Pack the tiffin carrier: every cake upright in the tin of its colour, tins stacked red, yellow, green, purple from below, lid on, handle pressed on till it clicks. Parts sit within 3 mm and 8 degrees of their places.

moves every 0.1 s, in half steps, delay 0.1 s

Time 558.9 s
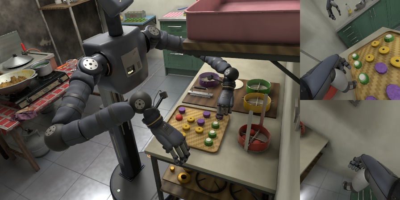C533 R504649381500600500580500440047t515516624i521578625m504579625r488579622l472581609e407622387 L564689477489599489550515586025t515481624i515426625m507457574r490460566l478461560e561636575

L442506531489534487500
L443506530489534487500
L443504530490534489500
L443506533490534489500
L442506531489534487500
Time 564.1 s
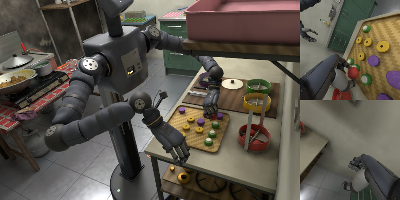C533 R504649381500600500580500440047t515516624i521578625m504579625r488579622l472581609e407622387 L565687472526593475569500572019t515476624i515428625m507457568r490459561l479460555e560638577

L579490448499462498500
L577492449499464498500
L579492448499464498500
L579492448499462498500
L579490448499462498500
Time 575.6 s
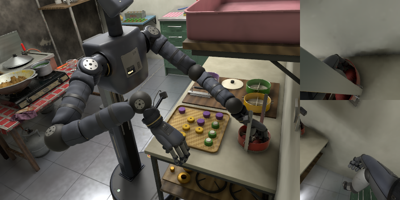C533 R504649381500600500580500440047t515516624i521578625m504579625r488579622l472581609e407622387 L601702432497596473400497500021t515478624i515427625m507457570r490460562l479461557e548647521

hold
hold
L499500503498500501500
L497498504
L497498504
hold
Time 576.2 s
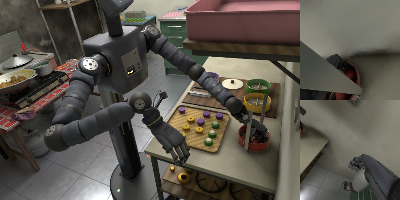C533 R504649381500600500580500440047t515516624i521578625m504579625r488579622l472581609e407622387 L601702433496596472400496501020t515477624i515428625m507457569r490459561l479460556e549648522

hold
L500500500
Lt500497500l500500499
Lt500499500i500501500l500500499
Lt500501500i500499500l500500501
Lt500502500i500497500l500500501
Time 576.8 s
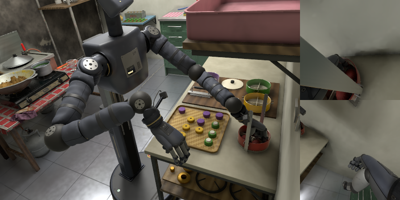C533 R504649381500600500580500440047t515516624i521578625m504579625r488579622l472581609e407622387 L601702433496596472400496500020t515478624i515428625m507457569r490459561l478460555e549648522

Lt500502500i500498500
hold
L500496500
L501476502t500502500
L501450502
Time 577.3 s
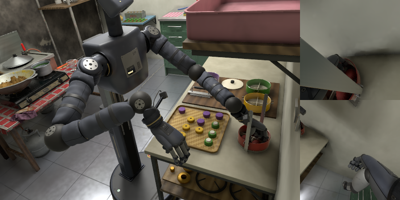C533 R504649381500600500580500440047t515516624i521578625m504579625r488579622l472581609e407622387 L601699433496596472400496500023t515480624i515426625m507457569r490459561l478460556e549647523

L500422500m500500502r500500502l501500501e523476511
L500402500m500500503l500500502e529466508
L500392500m500500504r500501503l501501502
L500390500m500500503r500500502l500500502
L500390500r500500502
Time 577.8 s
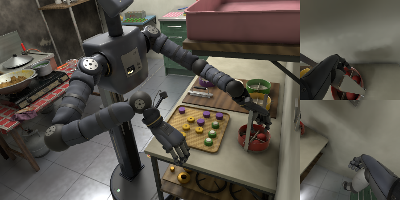C533 R504649381500600500580500440047t515516624i521578625m504579625r488579622l472581609e407622387 L601672433497596472400497500024t516480624i515426625m507457573r490460564l479461559e555639524

L502392499m500500502r500500502l500500501
L502392499e521448488
L500390500
L502394504
L501406506504500500500
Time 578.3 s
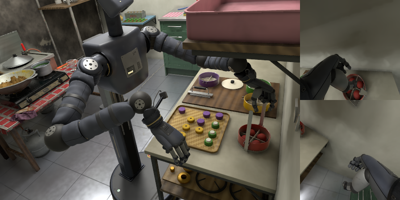C533 R504649381500600500580500440047t515516624i521578625m504579625r488579622l472581609e407622387 L601645433497596472400496500024t516480624i515426625m507457574r490460566l479461559e560627521

L502440521518500500500
L501478538530500498500
L503504547537502498500t499501500
L504512549537502498500
L502514550537500498500
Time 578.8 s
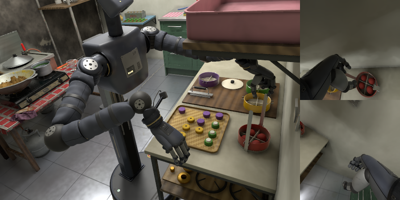C533 R504649381500600500580500440047t515516624i521578625m504579625r488579622l472581609e407622387 L602639444498600497400498500024t515481624i515426625m507457574r490460566l479461559e562619519

L502520550538500497500
L502542544535502498500
L502568535528500497500
L502592521515500499500e495538512
L500606509e493544512
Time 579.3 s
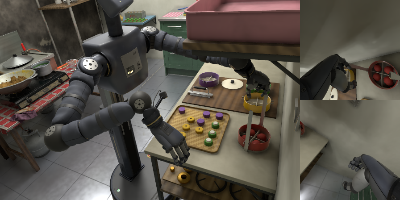C533 R504649381500600500580500440047t515516624i521578625m504579625r488579622l472581609e407622387 L602656455499597524400499500025t515481624i515426625m507457574r490460566l479461559e561623521

L498610501e488546508
L499608498
L499604498
L498600501
L498578501
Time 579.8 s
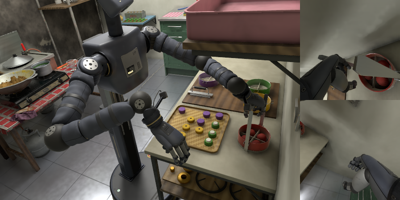C533 R504649381500600500580500440047t515516624i521578625m504579625r488579622l472581609e407622387 L602682455499597524400499500025t515481624i515426625m507457574r490460566l479461559e557635522

L498552501
L500524500
L500508500
hold
hold
L500516500502500499500t500501500i500498500
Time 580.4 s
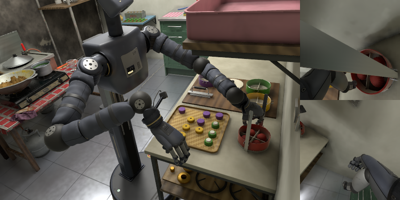C533 R504649381500600500580500440047t515516624i521578625m504579625r488579622l472581609e407622387 L602689455499597524400499500025t515481624i515426625m507457574r490460566l479461559e555638522

L500532500
L499540498i500499500
L500538500499500498500
L498532501
L498524501
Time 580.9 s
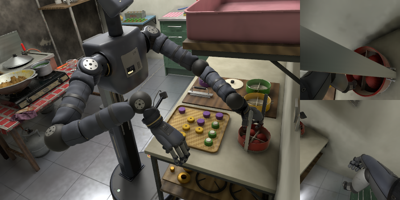C533 R504649381500600500580500440047t515516624i521578625m504579625r488579622l472581609e407622387 L602698455500597525400500500026t515482624i515424625m507457575r490460566l479461559e552641520

L500518500
L501516502
L500510500
hold
Lm499499500
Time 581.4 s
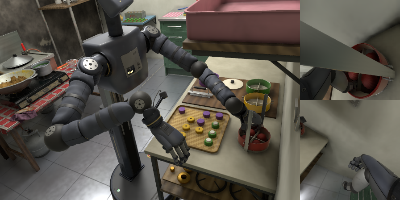C533 R504649381500600500580500440047t515516624i521578625m504579625r488579622l472581609e407622387 L602701455501597524400501500026t515482624i515425625m506457574r490460566l479461559e551642520

hold
Lt500496500i500504500
L502504499t500495500i500505500
L501506497499500503500i500505500
L501504497t500499500i500502500
Lt501497499i501504499m500500499r500500499
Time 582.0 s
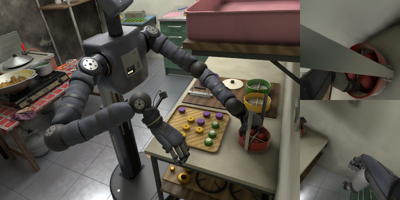C533 R504649381500600500580500440047t515516624i521578625m504579625r488579622l472581609e407622387 L602702455500597524400500500021t514479624i514428625m506456574r490460566l479461559e551642519

Lm500500497r500500497l500500498
Lt501496499i501505499
Lm500500497r500500497l501500497
L499500498t500496500m500500497l501499498
Lr499499498
L500500500l500499499
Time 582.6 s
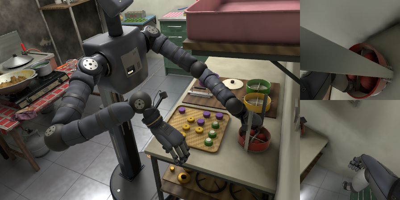C533 R504649381500600500580500440047t515516624i521578625m504579625r488579622l472581609e407622387 L602702454500597524400500500020t515478624i515429625m506456569r490459561l479460556e551642519

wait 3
L497500499
hold
L497500499
hold
hold
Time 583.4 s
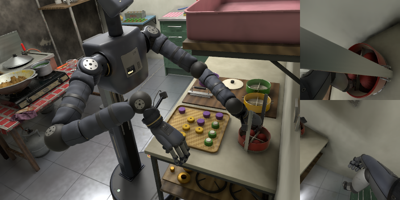C533 R504649381500600500580500440047t515516624i521578625m504579625r488579622l472581609e407622387 L601702454499597524400499500019t515477624i515429625m506456569r490459561l479460555e551642519

Li500503500
Lt500499500i500501500
Lt500501500i500499500
Lt500503500i500498500
Li500498500
hold
L499496498e504494500
L499476498i500499500e512488505
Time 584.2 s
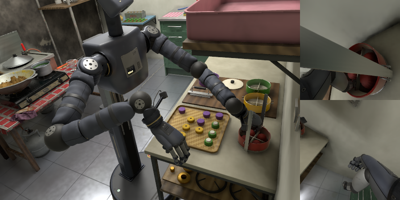C533 R504649381500600500580500440047t515516624i521578625m504579625r488579622l472581609e407622387 L601702454499597524400499500022t514479624i515427625m506456569r490459561l479460555e551641519

L500450500e518482509
L500420500502500499500t500501500m500500502r500500502l500501501
L501402502m500500504l500500502
L498392501500500500500i500499500m500500504l500500502
L495392503r500500502l500500502
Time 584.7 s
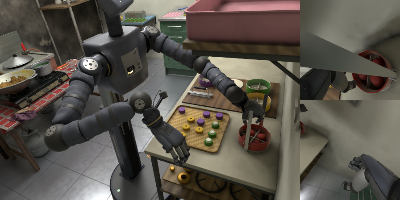C533 R504649381500600500580500440047t515516624i521578625m504579625r488579622l472581609e407622387 L601680454500597524400500500024t515480624i515426625m506457572r490459563l478460557e557634522

L484394508m500500502r500500502
L469400518r500500502e523464515
L450416529l501500501
L435430535r500501501e528460533
L426442539500502500500l501501501e542416544
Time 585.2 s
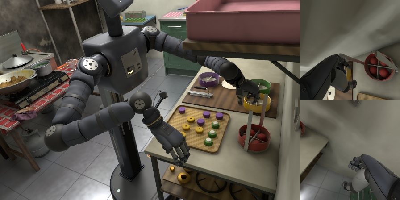C533 R504649381500600500580500440047t515516624i521578625m504579625r488579622l472581609e407622387 L589654460501597524400501501024t515480624i515425625m506457574r490460566l479460559e563626527

L423448543503506501500e544386548
L440460536503514501500e529402537
L463466520503526501500e517432534
L487476504504534500500e510444524
L505484493504536500500e509452522
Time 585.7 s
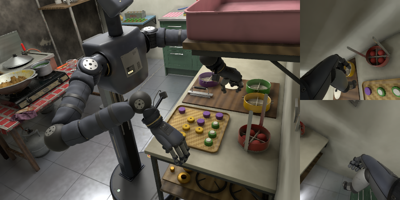C533 R504648381500600500580500440047t515516624i521578625m504579625r488579622l472581609e407622387 L578645466507597525402502519024t515480624i515425625m506457574r490460566l479461560e570603537

L518490487504538500500
L524490481502538499500
L526494480501538497500
L531496480501536497500
L532498480501536497500
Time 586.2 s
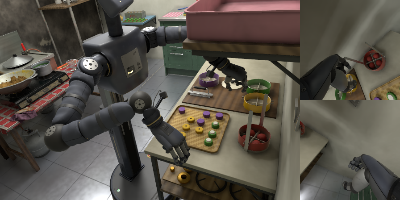C533 R504649381500600500580500440047t515516624i521578625m504579625r488579622l472581609e407622387 L585643461517596524414502552024t515480624i515425625m506457574r490460566l479461560e571599542

L532498480501538497500
L532498480501538497500
L532498480503538496500
L532498480503538496500
L531498478501538497500
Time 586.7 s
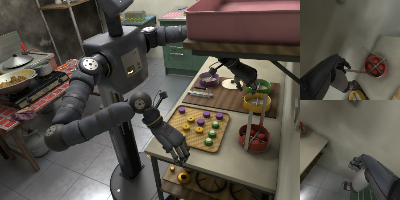C533 R504649381500600500580500440047t515516624i521578625m504579625r488579622l472581609e407622387 L595642455528594518441502580024t515480624i515425625m506457574r490460566l479461560e572600546

L534498479502536499500
L535496480501536497500
L534496479501538497500
L532498480503538496500
L532502480503538496500
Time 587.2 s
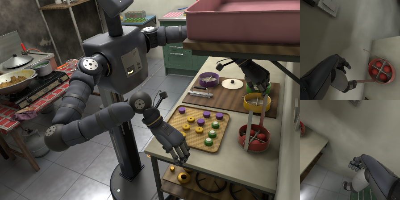C533 R504649381500600500580500440047t515516624i521578625m504579625r488579622l472581609e407622387 L603642449533594511468501595024t515480624i515425625m506457574r490460566l479461560e572601547

L532510480501538497500
L532526480501536497500
L531544482501534497500
L523570488501524497500
L511594495502512499500
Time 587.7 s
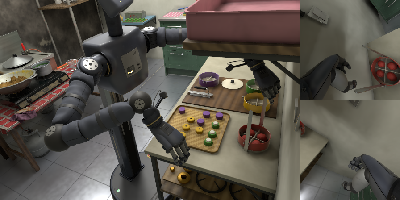C533 R504649381500600500580500440047t515516624i521578625m504579625r488579622l472581609e407622387 L612651444537593501498500600024t515480624i515425625m506457574r490460566l479461560e571607543

L502608499e494544492
L501608502e492546493
L501606502499500498500e489550492
L500602500e488546488
L500582500
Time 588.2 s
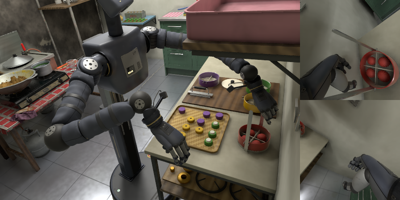C533 R504649381500600500580500440047t515516624i521578625m504579625r488579622l472581609e407622387 L612680444537593501500499600024t515480624i515425625m506457574r490460566l479461560e568620540

L500554500
L498528501
hold
hold
hold
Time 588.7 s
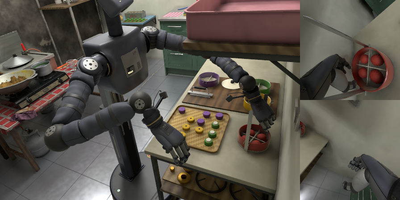C533 R504649381500600500580500440047t515516624i521578625m504579625r488579622l472581609e407622387 L612688444537593501500499600024t515480624i515425625m506457574r490460566l479461560e567623539

L500474500
L496448502
L476430514
L450432529
L426454543e513474567
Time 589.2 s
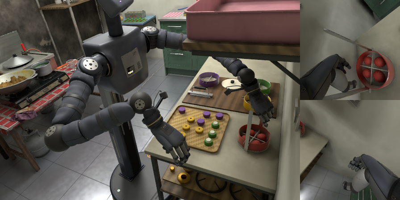C533 R504649381500600500580500440047t515516624i521578625m504579625r488579622l472581609e407622387 L607675447538593501500499600024t515480624i515425625m506457574r490460566l479461560e570618547

L413482554e508486570
L424504571501498506500e501498580
L451512587498494510500e496500587
L500518591498490514500
L544522590497488517500
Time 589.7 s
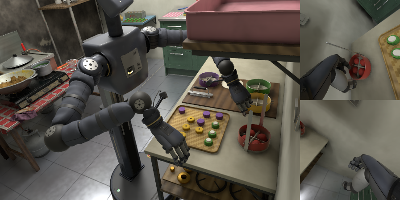C533 R504649381500600500580500440047t515516624i521578625m504579625r488579622l472581609e407622387 L593675469531595501495501600024t515480624i515425625m506457574r490460566l479461560e570616568

L569524586498486519500
L578522582498486519500
L581522578497486517500
L581522578497486517500
L581520578497486517500
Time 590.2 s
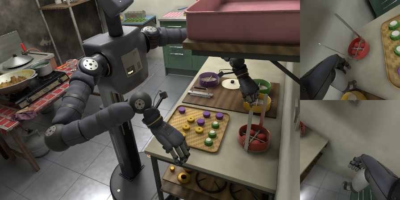C533 R504649381500600500580500440047t515516624i521578625m504579625r488579622l472581609e407622387 L614681491515599501482501598024t515480624i515425625m506457574r490460566l479461560e567616581

L579522579497486517500
L577522576499488516500
L571520572498488514500e502510490
L556516555497490513500e504506485
L539510539499494507500
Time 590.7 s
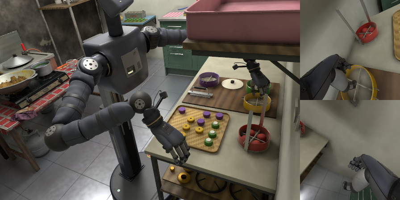C533 R504649381500600500580500440047t515516624i521578625m504579625r488579622l472581609e407622387 L631687509501600500471501596024t515480624i515425625m506457574r490460566l479461560e566619580

L519504520
hold
L499500498500500500500
hold
L500500500
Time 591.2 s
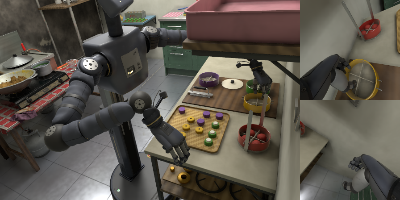C533 R504649381500600500580500440047t515516624i521578625m504579625r488579622l472581609e407622387 L632687510500600500471500596024t515480624i515425625m506457574r490460566l479461560e566620579

L501504502t500496500i500504500
L501518502t500495500
L498536501i500504500
L498550501t500496500i500504500
L500554500502498499500i500504500
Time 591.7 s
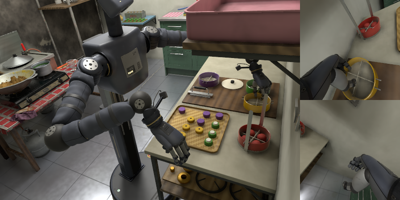C533 R504649381500600500580500440047t515516624i521578625m504579625r488579622l472581609e407622387 L632694511500600500471500596017t515475624i515429625m506457574r490460566l479461560e566623577

L500548500t501500500i500501500
L498538501t500497499i500504499m500500499r500499498l500500498
L498520501500500500500t500499500i500501500m500500501r500499500l500499500
L500506500t500497500i500504500m500500499r500500499l500500499
Lm500500497r500500498l500500498
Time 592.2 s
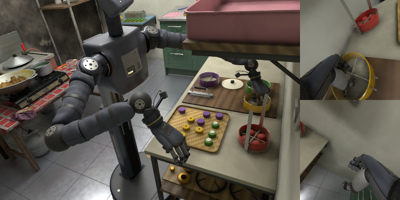C533 R504649381500600500580500440047t515516624i521578625m504579625r488579622l472581609e407622387 L632702511500600500470500595013t515473624i515433625m506457574r490460565l479461559e565627574

Lt500501500i500501500m500499501r500500501l500500501
Lt500498500i500503500
Lt500497500i500504500
Lm500500501
Lt500496500i500504500
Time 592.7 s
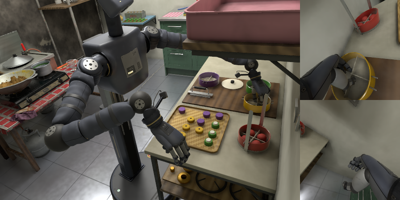C533 R504649381500600500580500440047t515516624i521578625m504579625r488579622l472581609e407622387 L632702511500600500470500595007t515469624i516438625m506456574r490460566l478461560e565627574

Li500504500
Lt499496500i500504500
Lt499502500i500505500
Lt500497499i501503499
Lt501493498i501506498m500500497r500500497l501500498
Lt501494498i501504498
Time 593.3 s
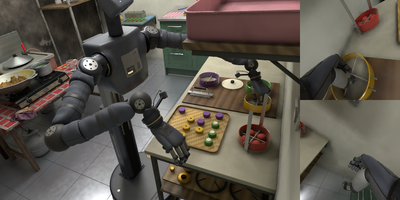C533 R504649381500600500580500440047t515516624i521578625m504579625r488579622l472581609e407622387 L632702511500600500470500595003t515468624i516443625m506456574r490460566l478461560e565627574

Lt500495499i500504499m500500497r500500497l501500497
Lm500500497r500500497
L500494500m500500497l500500498
L500476500i501505498m500500497r500500497l500500498
L500454500t500495499m500500497l500500498
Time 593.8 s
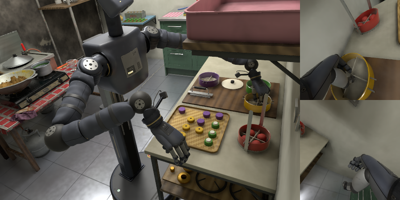C533 R504649381500600500580500440047t515516624i521578625m504579625r488579622l472581609e407622387 L632700511500600501470499595001t515466624i516444625m506456569r490460561l479460556e565626575

L500446500
L498456501t501494499m500500497r500499498l500499498
L498490501t501492498i501506498m500500497
L500522500t501491497i501508497r500499498l500499498e502504490
L500526500t501490497i502510497m500499498r500499498l500499498
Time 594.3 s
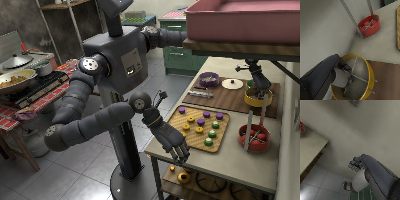C533 R504649381500600500580500440047t515516624i521578625m504579625r488579622l472581609e407622387 L632696511500600501470499595000t515465624i516444625m506456565r490459558l478459553e566623577

Lt501489496i502511496m500499498
Lt501488496i502512495r500499499
Lr499499499
L500498500
hold
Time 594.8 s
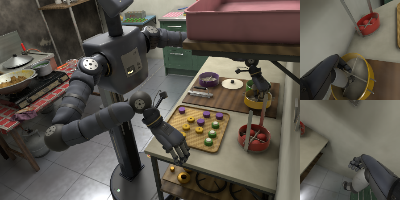C533 R504649381500600500580500440047t515516624i521578625m504579625r488579622l472581609e407622387 L632696511500600501470500595000t515464624i516445624m506455563r490458556l478459551e566624577

hold
Le496518500
Le491530500
Le490532498
Le489530496
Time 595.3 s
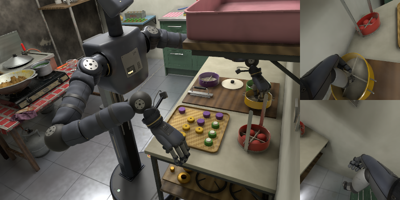C533 R504649381500600500580500440047t515516624i521578625m504579625r488579622l472581609e407622387 L632696511500600500470500595000t515464624i516445624m506455563r489458556l478459551e564628577

Le490530494
Le490530494
Le489530492
Le488530490
Le488530486
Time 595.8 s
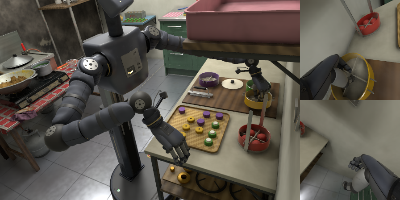C533 R504649381500600500580500440047t515516624i521578625m504579625r488579622l472581609e407622387 L633696511500600500470500595000t515464624i516445624m506455563r489458556l478459551e561637575

Le488530484
Le488530481
Le488530479
Le489524478
hold
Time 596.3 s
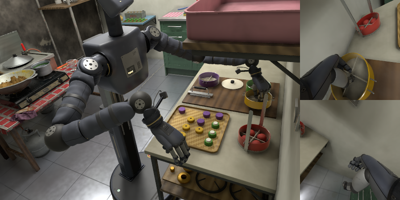C533 R504649381500600500580500440047t515516624i521578625m504579625r488579622l472581609e407622387 L633696511500600500470500595000t515464624i516445624m506455563r489458556l478459551e558644570

hold
hold
hold
L500476500
L498450496
L494428487500492500500
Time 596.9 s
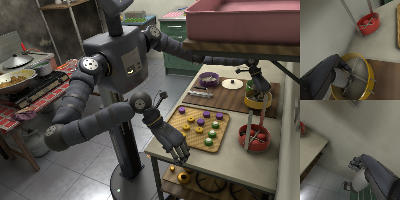C533 R505649381500600500580500440047t515516624i521578625m504579625r488579622l472581609e407622387 L633693511500600501470500595000t515464624i516445624m506455563r489458556l478459551e558643570

L485418474500484500500
L478412460500478500500
L474412448500474500500
L474414444500470500500
L474414444498470501500
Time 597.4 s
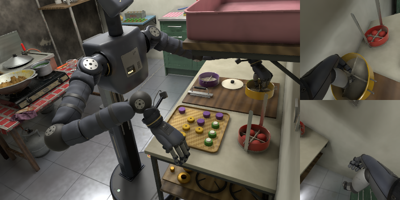C533 R504649381500600500580500440047t515516624i521578625m504579625r488579622l472581609e407622387 L627669500501600501450499587000t515464624i516445624m506455563r489458556l478459551e560640572

L473414446499470503500
L473414446501470502500
L473414446500470500500t502487496i502511497
L473418444500470500500
L473432444500470500500
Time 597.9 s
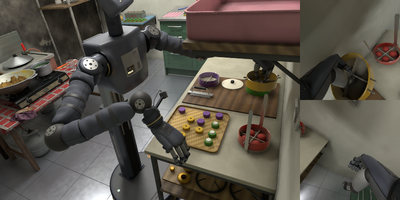C533 R504649381500600500580500440047t515516624i521578625m504579625r488579622l472581609e407622387 L620646485500600501428500570000t515464624i517444625m506455563r489458556l478459551e564635561

L472452443500470500500
L470474439500468500500
L471492436500466500500t502489496i501512495
L470498435500464500500
L468500435500464500500
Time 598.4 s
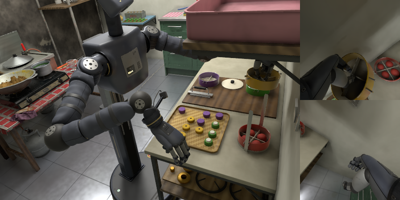C533 R504649381500600500580500440047t515516624i521578625m504579625r488579622l472581609e407622387 L613640468500600501410500544000t515464624i516445625m506455563r489458556l478459551e565632543

L468498435500464500500
L468500435500464500500
L468498435500464500500
L469500437500466500500
L473504444500470500500
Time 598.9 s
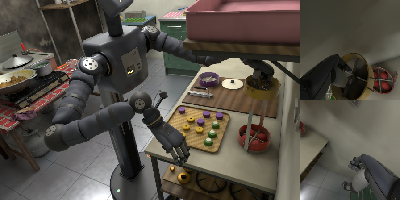C533 R504649381500600500580500440047t515516624i521578625m504579625r488579622l472581609e407622387 L605640451500600500401500512000t515464624i516445625m506455563r489458556l478459551e560629522

L478508455500474500500
L488508475
L495502494500496500500
hold
hold
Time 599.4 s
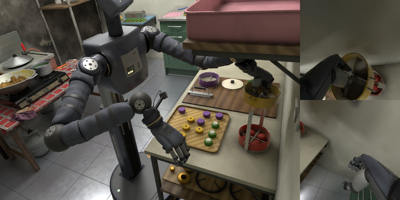C533 R504649381500600500580500440047t515516624i521578625m504579625r488579622l472581609e407622387 L601641444500600500400500500000t515464624i516445625m506455563r489458556l478459551e556627515

L497514499499496494500
L496532496501494488500
L496548496
L499554498501498497500
L501550502
